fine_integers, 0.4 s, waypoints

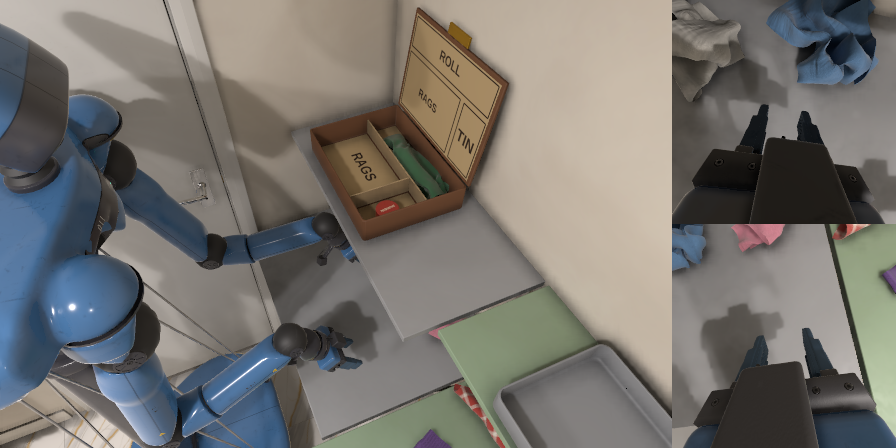R 469 -179 96, 62 -1 -79, 0 -100 1, 51. L 635 123 52, 51 0 -86, 0 -100 0, 43. Base. Camera 303 -669 1196, 20 63 -75, 93 -36 -5
46928,-17859,9582,29636,5,10253,5096,63524,12294,5241,30315,63,8225,4339,0,0,0

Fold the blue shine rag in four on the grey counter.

46926,-17854,9565,29640,8,10254,5096,68433,10080,3813,30498,66,7626,4339,-7,-4,0
